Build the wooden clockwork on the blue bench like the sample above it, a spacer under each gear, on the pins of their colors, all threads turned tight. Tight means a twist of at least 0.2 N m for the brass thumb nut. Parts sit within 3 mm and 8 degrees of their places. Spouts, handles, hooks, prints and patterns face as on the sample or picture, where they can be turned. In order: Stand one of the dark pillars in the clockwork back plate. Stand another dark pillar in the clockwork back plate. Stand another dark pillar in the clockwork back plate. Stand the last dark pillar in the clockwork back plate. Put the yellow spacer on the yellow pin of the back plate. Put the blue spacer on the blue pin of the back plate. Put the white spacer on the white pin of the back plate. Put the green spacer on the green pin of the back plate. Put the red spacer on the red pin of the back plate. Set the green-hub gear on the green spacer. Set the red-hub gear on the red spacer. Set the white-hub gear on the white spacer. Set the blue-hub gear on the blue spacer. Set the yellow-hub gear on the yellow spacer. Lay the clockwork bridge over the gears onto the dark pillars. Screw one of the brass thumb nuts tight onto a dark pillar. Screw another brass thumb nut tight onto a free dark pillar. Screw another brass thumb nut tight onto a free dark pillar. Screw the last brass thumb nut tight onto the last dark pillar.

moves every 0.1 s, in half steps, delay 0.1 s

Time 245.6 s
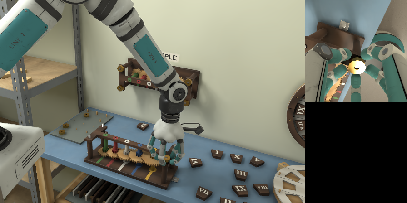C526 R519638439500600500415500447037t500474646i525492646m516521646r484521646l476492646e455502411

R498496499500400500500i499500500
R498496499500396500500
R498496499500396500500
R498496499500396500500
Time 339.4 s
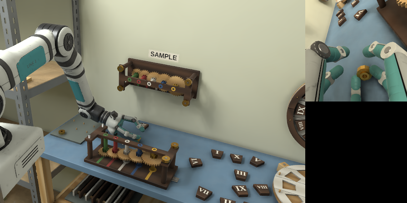C526 R495657503591531471471595510048t500469647i530490647m519526647r481526647l470490647e424551471

Rm487498496r513496495
hold
Rr514496495
Rm486498496r514496495
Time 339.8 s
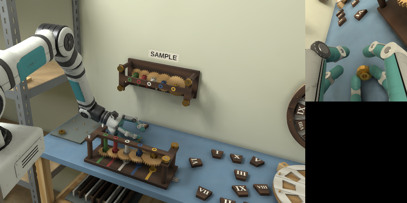C526 R495657503591531471471595510047t500469647i530490647m519525647r481525647l470490647e424551471

R500502497
R500506497
R498506499
R494504501
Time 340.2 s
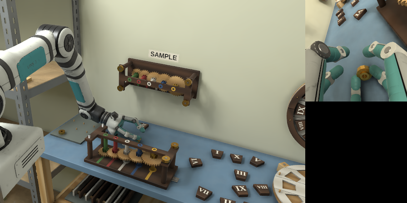C526 R495658503591531471471595510047t500469647i530490647m519525647r481525647l470490647e424551471

R492504501
R492504501
R493504500m485501496r515497496
Rr515498496
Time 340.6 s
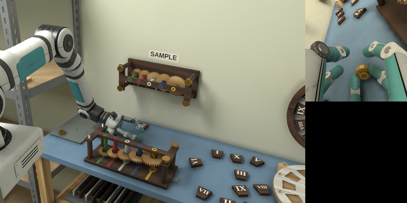C526 R494658504590531471471595510045t500469647i530490647m519523647r481524646l470490647e424552471

Rm485502496
R497502498r515499495
Rm485503496r516499495
R497502498501500506500
